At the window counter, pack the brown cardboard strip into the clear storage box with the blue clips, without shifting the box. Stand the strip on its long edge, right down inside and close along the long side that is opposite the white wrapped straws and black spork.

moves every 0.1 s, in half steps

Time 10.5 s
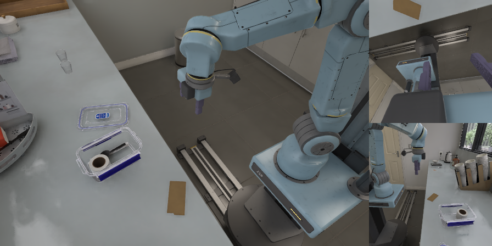C548 R509614364501600500450500587072e589546372

hold
R498510496500498500500
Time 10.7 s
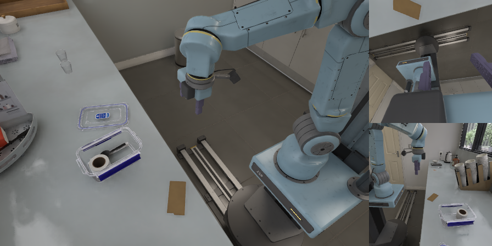C548 R509614364500600500450500587072e589546372

R497526490500494500500
R496542481500486500500
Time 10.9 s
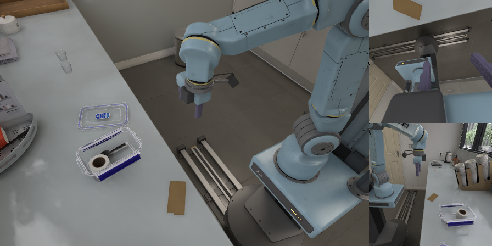C548 R508617362500600500447500585072e588546372

R494552477500474500500
R494558475500466500500
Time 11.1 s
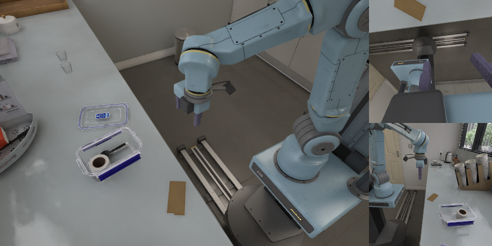C548 R508623360501600500438500578072e585546372

R495564473500462500500
R495564473500462502500
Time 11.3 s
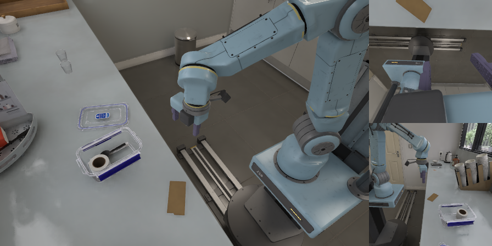C548 R507631357501600500427500568072e582547371

R493562473500464502500
R493562473500464500500
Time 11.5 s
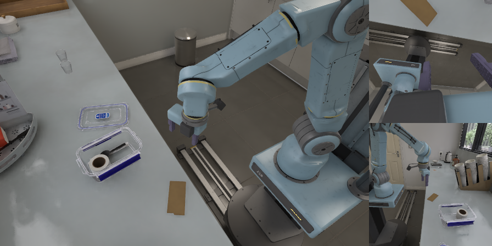C548 R506637354500600500418500558072e578548371

R495564473500462500500
R495564473500462500500
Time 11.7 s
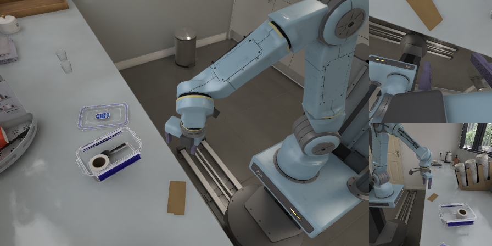C548 R506645351500600500411500545072e574550370

R495562473500464500500
R493562473500464500500
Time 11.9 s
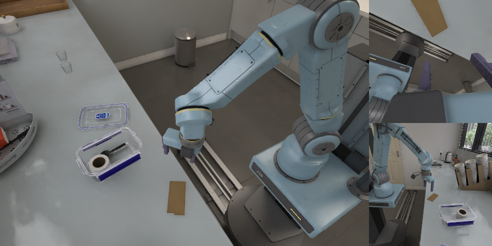C548 R505651348501600500405501532072e569551369

R495562473500462502500
R495566473500464502500
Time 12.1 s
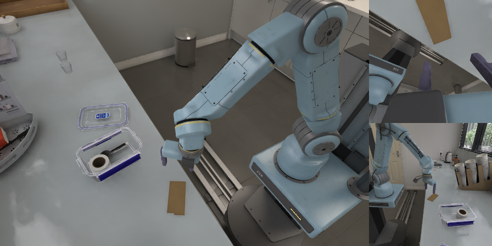C548 R505658345500600500402500518072e564554368

R493568473500468500500
R494562475500476500500
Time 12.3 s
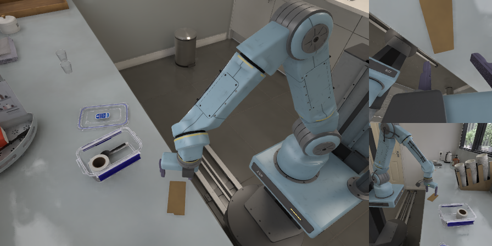C548 R504666342501600500400501507072e558557367

R496546481
R499528490
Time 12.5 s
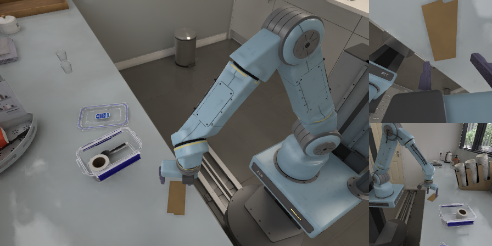C548 R504671340500600500400500504072e554559366

R498512496500500500500
hold
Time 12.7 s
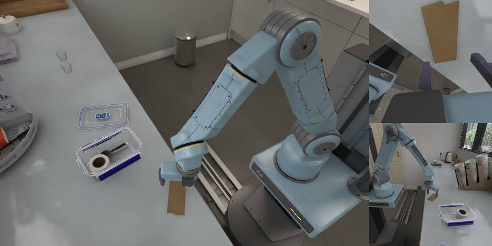C548 R504671340500600500400500504072e553560365

hold
R500502500
R500512498
